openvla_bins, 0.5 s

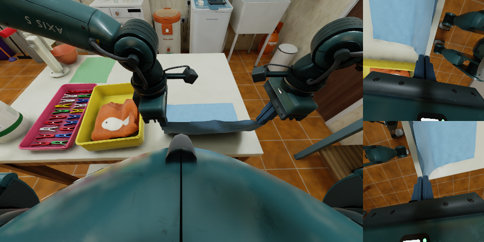R 231 -5 388, -9 56 82, -2 -82 57, 2. L -51 1 386, 9 57 82, 2 82 -57, 2. Base. Head 0 55. Camera 1357, 0 -57 -82

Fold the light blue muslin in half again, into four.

128 135 129 127 128 128 0 129 135 129 126 128 128 1 128 128 128 128 128
